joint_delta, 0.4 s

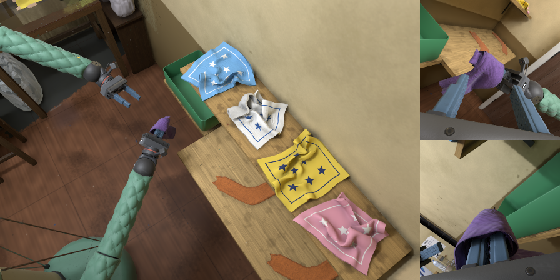R joints 13 1 -39 83 26 3 21, 784 212 962, 78 62 9, 53 -59 -61, 4. L joints 65 67 -103 96 10 35 -104, 723 348 1017, 37 -89 -26, -79 -45 42, 60. Torso joints 930. Base. Camera 624 -423 2079, 23 37 -90, 83 -55 -2

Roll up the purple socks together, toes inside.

R500500500499501500501497 L533515474525478461569500 B500500500
